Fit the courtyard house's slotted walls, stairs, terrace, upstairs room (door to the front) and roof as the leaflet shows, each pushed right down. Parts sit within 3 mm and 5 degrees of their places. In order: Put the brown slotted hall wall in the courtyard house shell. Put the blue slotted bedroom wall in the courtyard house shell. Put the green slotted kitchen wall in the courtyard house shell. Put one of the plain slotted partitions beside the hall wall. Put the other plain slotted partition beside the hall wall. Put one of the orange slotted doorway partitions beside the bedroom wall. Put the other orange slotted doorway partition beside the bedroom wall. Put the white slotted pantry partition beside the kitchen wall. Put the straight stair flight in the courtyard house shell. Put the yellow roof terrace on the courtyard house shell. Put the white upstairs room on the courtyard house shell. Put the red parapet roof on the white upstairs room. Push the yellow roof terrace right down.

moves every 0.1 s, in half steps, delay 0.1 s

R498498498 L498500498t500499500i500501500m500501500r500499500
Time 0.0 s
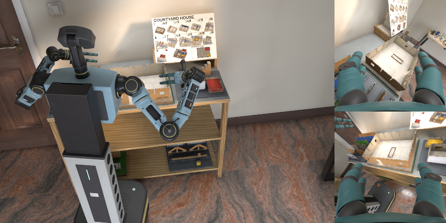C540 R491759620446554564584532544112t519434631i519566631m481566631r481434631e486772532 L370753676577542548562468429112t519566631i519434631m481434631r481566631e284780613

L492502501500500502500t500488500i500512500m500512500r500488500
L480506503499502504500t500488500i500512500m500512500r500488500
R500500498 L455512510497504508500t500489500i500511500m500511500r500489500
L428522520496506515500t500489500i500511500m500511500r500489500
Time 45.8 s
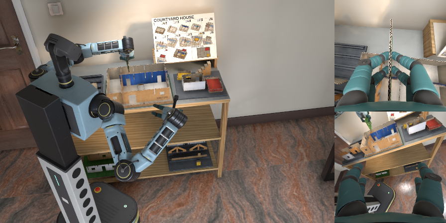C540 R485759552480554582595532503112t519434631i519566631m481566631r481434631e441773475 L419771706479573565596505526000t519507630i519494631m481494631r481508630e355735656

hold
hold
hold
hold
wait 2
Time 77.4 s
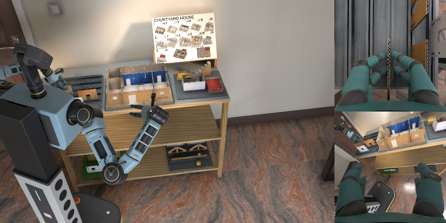C540 R458759555465554577593532520112t519434631i519566631m481566631r481434631e429772472 L319806672544590505512500401002t519506632i519488631m481489631r481514631e242743615

Lt500499499i500501500m500501500r500496500
Lr500496500
Li500500499r500496500
Lr500496500
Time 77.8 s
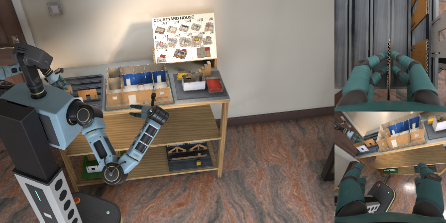C540 R458759555465554577593532520112t519434631i519566631m481566631r481434631e429772472 L319806672544590505512500401002t519507631i519488632m481489632r481510631e242743615

Lr500496501
L499496498t500495498i500509497m500509496r500494497
L499488498t500485492i500524488m500524487r500480488
L499476498t500476485i500535477m500536476r500468476
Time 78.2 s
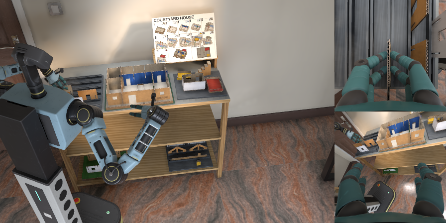C540 R458759555465554577593532520112t519434631i519566631m481566631r481434631e429772472 L319805672544590505512500401000t519506631i519490631m481490631r481507631e242743615

L499464498t500474483i500537473m500537473r500466473
L499450498i500536473
L499426498
L499400498
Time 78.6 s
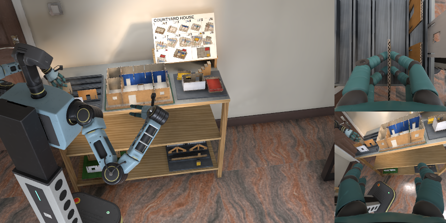C540 R458759555465554577593532520112t519434631i519566631m481566631r481434631e429772472 L319799672544590505512500401000t519505630i519491630m481492630r481506630e241742615

L501378497
L505366498
L535378495
L569404493e541480543
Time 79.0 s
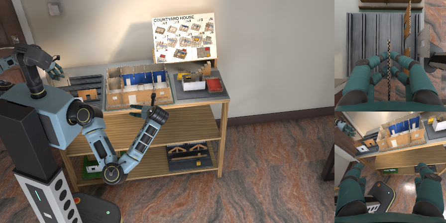C540 R457759555465554577593532520112t519434631i519566631m481566631r481434631e429772472 L319781672544590505512500401000t519504630i519491630m481492630r481506630e241739614

L606442492e563488557
L630476492501500502500
L643496491
L646504490502500499500
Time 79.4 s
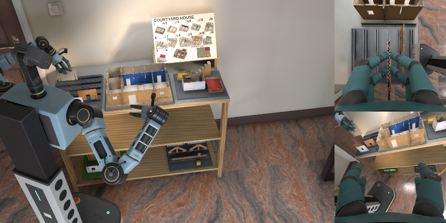C540 R458759555465554577593532520112t519434631i519566631m481566631r481434631e429772472 L336772671543590505512500401000t519504630i519491630m481492630r481506630e249737622

L648508489504500498500
L647510487
L648510489
L648510489504500498500
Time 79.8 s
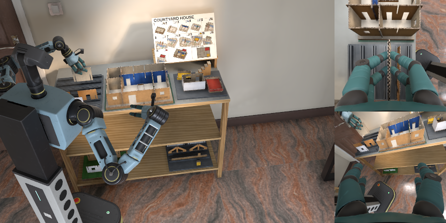C540 R458759555465554577593532520112t519434631i519566631m481566631r481434631e429773472 L359773669543590506512501401000t519504630i519491630m481492630r481506630e266738632

L649512491
L648510489
L643510491
L634510491504500498500
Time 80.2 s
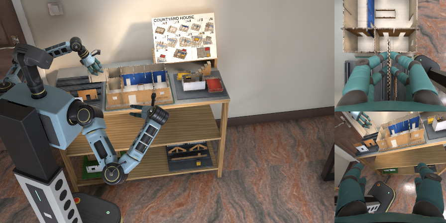C540 R458759555465554577593532519112t519434631i519566631m481566631r481434631e429773472 L383775668542590506511501401000t519504630i519491630m481492630r481506630e287738637

L608508491
L578506494
L544502496
hold
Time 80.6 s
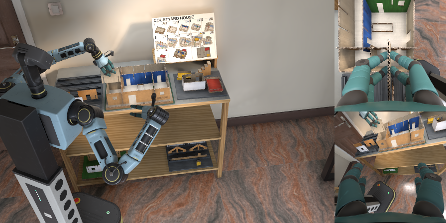C540 R458759555465554577593532520112t519434631i519566631m481566631r481434631e429773472 L401776667542590506511502401000t519504630i519491630m481492630r481506630e307737635

hold
hold
L497500499502498499500
hold
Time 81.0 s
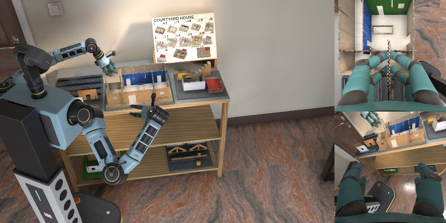C540 R458759555465554577593532520112t519434631i519566631m481566631r481434631e429773472 L402776667543590507512502401000t519504630i519491630m481492630r481506630e308737635

hold
hold
hold
L497502499502502499500
L497504499
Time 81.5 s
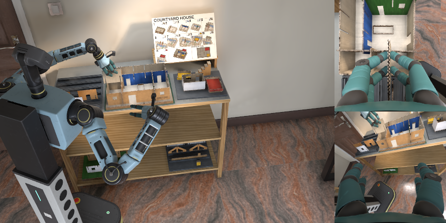C540 R458759555465554577593532520112t519434631i519566631m481566631r481434631e429773472 L402776667543590508512503401000t519504630i519491630m481492630r481506630e308737635

L497508499
L497512497
L497514497
L497514499
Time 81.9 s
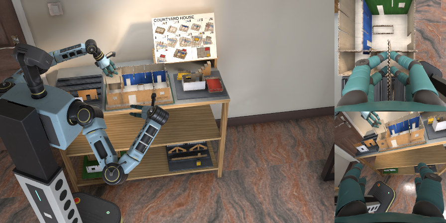C540 R458759555465554577593532520112t519434631i519566631m481566631r481434631e429773472 L402778667543590508511504401000t519504630i519491630m481492630r481506630e307738635

L497514499
L497514499
L497514499
L497512499
